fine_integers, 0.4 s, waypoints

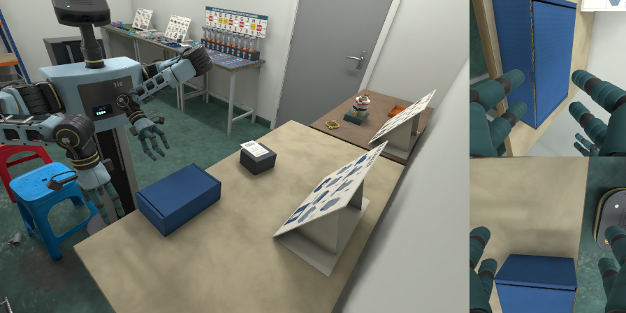R 491 -225 945, 11 0 -99, -99 -1 -11, 109, tips 19 -63 131, 19 63 131, -19 63 131, -19 -63 131. L 386 25 953, 83 0 -56, 56 0 83, 44, tips 19 30 131, 19 -30 131, -19 -30 131, -19 31 131. Base. Camera 1042 -346 1460, -52 63 -58, 74 67 7
49110,-22463,94535,-21731,21585,-1118,10940,1864,-6293,13123,1857,6267,13105,-1857,6265,13123,-1857,-6325,13133,38568,2485,95328,16285,16338,8676,4444,1903,3042,13087,1857,-3022,13081,-1857,-3017,13124,-1857,3081,13102,0,0,0

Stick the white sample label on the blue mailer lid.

49140,-22456,94517,-21735,21589,-1115,11002,1863,-6309,13118,1857,6355,13126,-1857,6273,13115,-1857,-6351,13125,38577,2444,95327,16283,16337,8676,4442,1903,3019,13084,1857,-2984,13075,-1857,-3038,13122,-1857,3111,13096,-1666,2271,916
